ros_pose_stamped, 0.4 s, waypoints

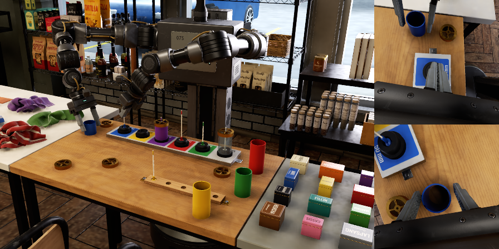R 483 -325 35, 11 41 -91, 97 -26 -1, 68. L 441 -189 93, -15 -56 -82, -97 26 0, 2. Base. Camera 1736 604 669, -86 -34 -38, -37 93 1
right_pose: {position: {x: 0.4829, y: -0.3254, z: 0.0348}, orientation: {x: -0.775, y: -0.593, z: -0.171, w: 0.135}}
right_gripper: {position: 0.0679}
left_pose: {position: {x: 0.4411, y: -0.1886, z: 0.0934}, orientation: {x: 0.579, y: -0.757, z: 0.184, w: 0.239}}
left_gripper: {position: 0.0016}
base: {forward: 0.0000, left: 0.0000, turn_left: 0.000}

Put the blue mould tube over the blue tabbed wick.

right_pose: {position: {x: 0.4831, y: -0.3247, z: 0.0363}, orientation: {x: -0.776, y: -0.593, z: -0.171, w: 0.135}}
right_gripper: {position: 0.0469}
left_pose: {position: {x: 0.4414, y: -0.1882, z: 0.0948}, orientation: {x: 0.579, y: -0.757, z: 0.184, w: 0.239}}
left_gripper: {position: 0.0176}
base: {forward: -0.0001, left: 0.0000, turn_left: 0.000}
